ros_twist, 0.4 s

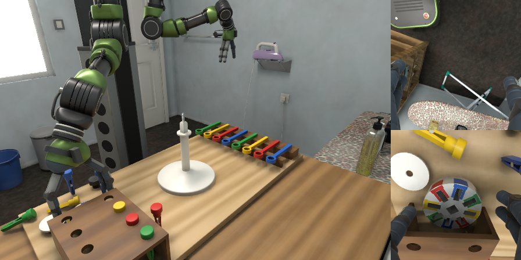R 237 -605 75, 17 -4 -98, 25 97 0, 108, tips 0 -64 146, 12 61 147, -12 62 146. L 329 382 260, 0 0 -100, 17 99 0, 126, tips 0 75 145, 12 -74 147, -12 -74 147. Base. Camera 655 -944 449, -34 85 -41, 93 36 -3

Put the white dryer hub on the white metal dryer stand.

right_twist: {linear: {x: 0.021, y: -0.019, z: -0.049}, angular: {x: -0.05, y: -0.19, z: 0.00}}
right_gripper: {position: 0.109}
right_thumb: {thumb_x: 0.000, thumb_y: 0.000, thumb_z: 0.000}
right_index: {index_x: 0.000, index_y: 0.000, index_z: 0.000}
right_middle: {middle_x: 0.000, middle_y: 0.000, middle_z: 0.000}
left_twist: {linear: {x: 0.000, y: 0.000, z: 0.000}, angular: {x: 0.00, y: 0.00, z: 0.00}}
left_gripper: {position: 0.126}
left_thumb: {thumb_x: 0.000, thumb_y: 0.000, thumb_z: 0.000}
left_index: {index_x: 0.000, index_y: 0.000, index_z: 0.000}
left_middle: {middle_x: 0.000, middle_y: 0.000, middle_z: 0.000}
cmd_vel: {linear: {x: 0.000, y: 0.000}, angular: {z: 0.000}}
